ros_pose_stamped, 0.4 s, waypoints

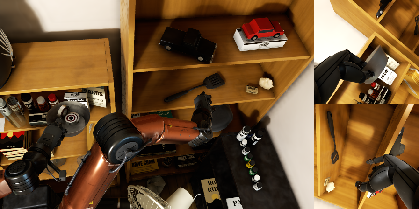R -87 -787 1349, -34 -77 -53, 87 -48 14, 27, tips 12 18 104, 18 88 104, 6 26 70, -9 36 47. L 243 -368 1357, 20 -46 -86, -31 81 -51, 0, tips 12 -33 104, 17 -43 106, 2 -41 105, -10 -46 101. Camera -170 -172 2214, 23 -48 -85, -82 -57 10
right_pose: {position: {x: -0.0872, y: -0.7866, z: 1.3493}, orientation: {x: 0.770, y: 0.417, z: -0.380, w: 0.297}}
right_gripper: {position: 0.0269}
right_thumb: {thumb_x: 0.0116, thumb_y: 0.0177, thumb_z: 0.1043}
right_index: {index_x: 0.0180, index_y: 0.0884, index_z: 0.1045}
right_middle: {middle_x: 0.0061, middle_y: 0.0260, middle_z: 0.0704}
right_ring: {ring_x: -0.0086, ring_y: 0.0358, ring_z: 0.0473}
left_pose: {position: {x: 0.2433, y: -0.3682, z: 1.3572}, orientation: {x: -0.177, y: 0.949, z: -0.255, w: 0.059}}
left_gripper: {position: 0.0000}
left_thumb: {thumb_x: 0.0118, thumb_y: -0.0327, thumb_z: 0.1041}
left_index: {index_x: 0.0172, index_y: -0.0428, index_z: 0.1055}
left_middle: {middle_x: 0.0016, middle_y: -0.0415, middle_z: 0.1048}
left_ring: {ring_x: -0.0105, ring_y: -0.0460, ring_z: 0.1009}

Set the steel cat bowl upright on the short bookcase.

right_pose: {position: {x: -0.0870, y: -0.7867, z: 1.3857}, orientation: {x: 0.771, y: 0.416, z: -0.380, w: 0.297}}
right_gripper: {position: 0.0265}
right_thumb: {thumb_x: 0.0116, thumb_y: 0.0179, thumb_z: 0.1043}
right_index: {index_x: 0.0179, index_y: 0.0891, index_z: 0.1041}
right_middle: {middle_x: 0.0056, middle_y: 0.0263, middle_z: 0.0710}
right_ring: {ring_x: -0.0086, ring_y: 0.0359, ring_z: 0.0480}
left_pose: {position: {x: 0.2437, y: -0.3680, z: 1.3947}, orientation: {x: -0.176, y: 0.948, z: -0.260, w: 0.060}}
left_gripper: {position: 0.0001}
left_thumb: {thumb_x: 0.0148, thumb_y: -0.0666, thumb_z: 0.0841}
left_index: {index_x: 0.0159, index_y: -0.0222, index_z: 0.0947}
left_middle: {middle_x: 0.0047, middle_y: -0.0316, middle_z: 0.0986}
left_ring: {ring_x: -0.0100, ring_y: -0.0434, ring_z: 0.0997}
